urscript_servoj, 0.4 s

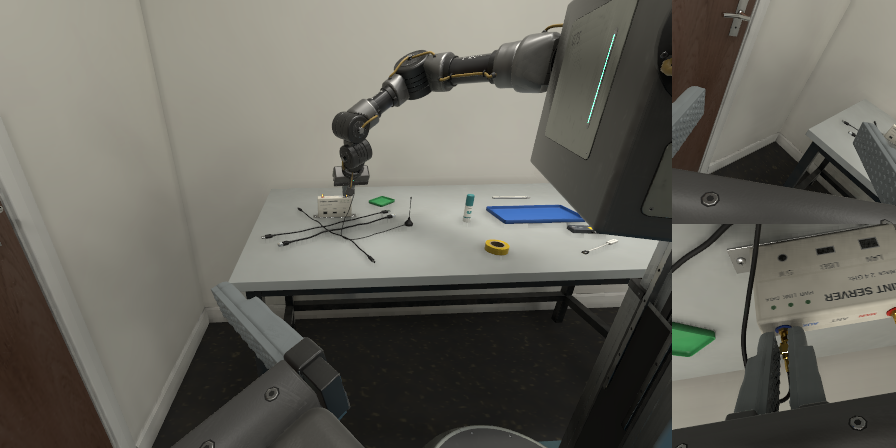R joints 91 33 -125 84 -74 -32 -151, 603 -455 895, 30 -56 -77, 88 47 0, 8. L joints -24 41 57 120 -56 19 -109, 413 483 1110, 86 -50 -7, -48 -85 19, 110. Torso joints 787. Camera 282 544 1232, 31 -86 -40, -94 -34 -1
servoj([1.5822, 0.5680, -2.1852, 1.4659, -1.2834, -0.5564, -2.6390]) # right
rq_move(235) # right
servoj([-0.4180, 0.7160, 0.9904, 2.1005, -0.9839, 0.3318, -1.9047]) # left
rq_move(0) # left
set_torso([0.787])

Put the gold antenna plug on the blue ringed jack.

servoj([1.5478, 0.4670, -2.2035, 1.3563, -1.3954, -0.5399, -2.4747]) # right
rq_move(255) # right
servoj([-0.4184, 0.7147, 0.9899, 2.1012, -0.9837, 0.3315, -1.9061]) # left
